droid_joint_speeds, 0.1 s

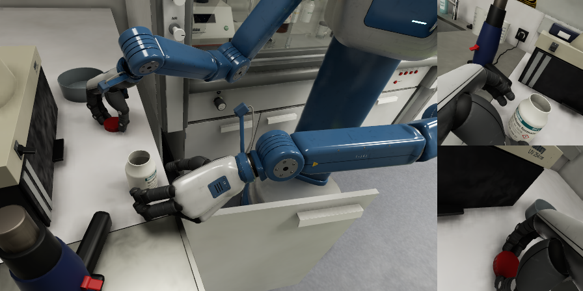R joints 15 25 13 95 -17 -108 72, 618 -682 922, 0 0 -100, -14 -99 0, 49, tips 22 31 176, 34 100 177, 8 103 177, -14 57 88, -30 56 79. L joints 51 -7 -72 57 39 -21 75, 772 -428 954, -12 -83 -55, -99 15 0, 86, tips 21 -12 177, 34 -120 178, 9 -120 178, -14 -57 94, -30 -55 85. Torso joints 518. Camera 1076 -204 1411, -71 -21 -67, -38 92 11

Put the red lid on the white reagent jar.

[0.04, 0.04, -0.01, 0.11, 0.02, -0.13, -0.09, 0.75, 0.000, 0.000, 0.000, 0.000, 0.000, 0.000, 0.000, 0.000, 0.000, 0.002, 0.005, -0.012, -0.003, 0.004, -0.014, 0.15, -0.20, -0.31, -0.32, -0.06, 0.20, 0.34, 0.40, 0.000, -0.047, 0.000, 0.000, 0.026, 0.000, 0.000, 0.021, -0.005, 0.000, 0.000, 0.000, -0.002, 0.000, -0.010, 0.000]
